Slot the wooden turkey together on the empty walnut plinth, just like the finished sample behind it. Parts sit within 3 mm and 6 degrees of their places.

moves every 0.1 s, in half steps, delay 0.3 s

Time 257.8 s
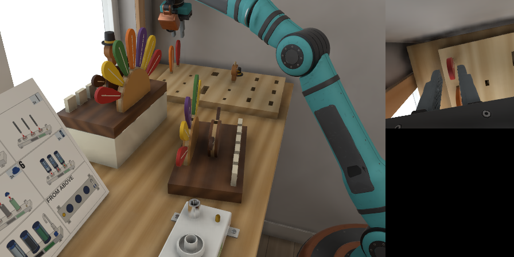C531 R491599594508597522595500470024

hold
R501496496
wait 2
R501506496
R503518497
R503538495
R503552497
R501552496501502502500
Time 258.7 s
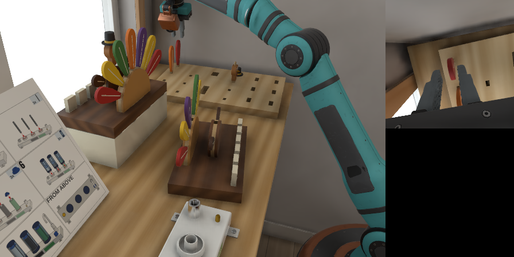C531 R491599594508597523595500470024

R501540497
R501522497
R501510497
R501502497
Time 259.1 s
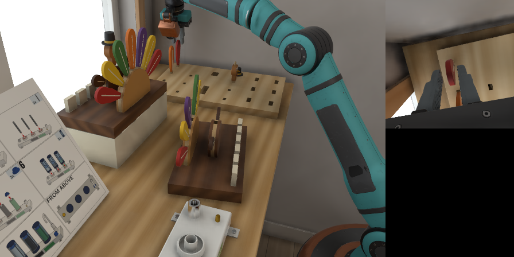C531 R491607594508597523595500470024

R501498497500500500476
hold
hold
hold
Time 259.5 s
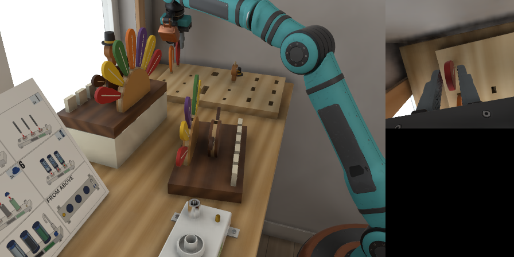C531 R491610594507597523595500469024

R501494497
R501484497
R501470497
R503452495
R505440490
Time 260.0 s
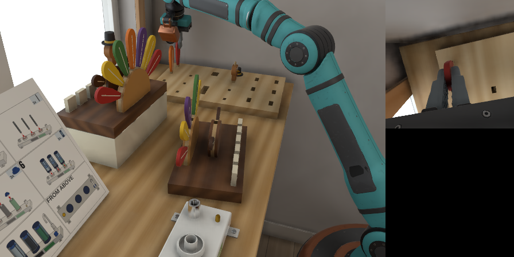C531 R491610594507597523595500469007

R512438467498500501500
R521444441494498500500
R532456410484498503500
R539468388474496504500
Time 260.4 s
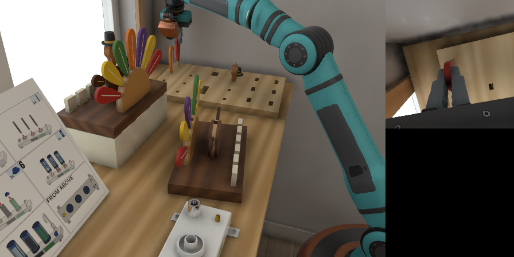C531 R491604594507597523595500469007

R542482375463496508500
R542490367454496508500
R540500362449496509500
R537504359447494510500
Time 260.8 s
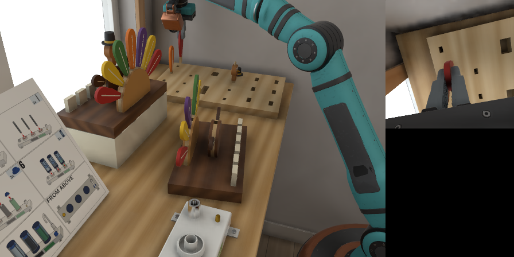C531 R495597583506598517595499470007

R533508357447494511500
R530512355447494511500
R527516352447494512500
R526518351447496511500
